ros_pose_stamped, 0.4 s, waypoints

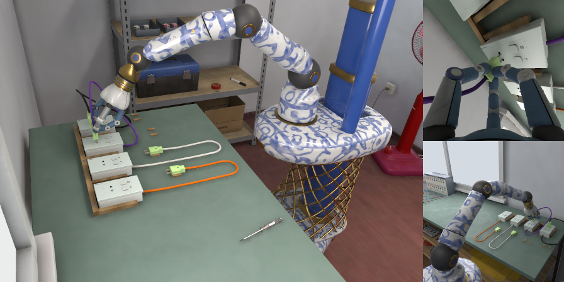R 765 -60 89, 57 3 -82, -44 86 -27, 9, tips 0 -15 146, 5 3 142, -15 9 146. Base. Camera 862 966 686, -36 -76 -54, -92 40 5
pose: {position: {x: 0.7651, y: -0.0601, z: 0.0893}, orientation: {x: -0.260, y: 0.919, z: -0.067, w: 0.290}}
gripper: {position: 0.0093}
thumb: {thumb_x: 0.0000, thumb_y: -0.0150, thumb_z: 0.1460}
index: {index_x: 0.0045, index_y: 0.0027, index_z: 0.1416}
middle: {middle_x: -0.0152, middle_y: 0.0090, middle_z: 0.1464}
base: {forward: 0.0000, left: 0.0000, turn_left: 0.000}

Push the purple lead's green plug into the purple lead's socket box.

pose: {position: {x: 0.7652, y: -0.0592, z: 0.0845}, orientation: {x: -0.260, y: 0.919, z: -0.068, w: 0.288}}
gripper: {position: 0.0000}
thumb: {thumb_x: -0.0010, thumb_y: -0.0040, thumb_z: 0.1409}
index: {index_x: -0.0012, index_y: -0.0004, index_z: 0.1385}
middle: {middle_x: 0.0007, middle_y: -0.0037, middle_z: 0.1375}
base: {forward: 0.0001, left: 0.0000, turn_left: 0.000}
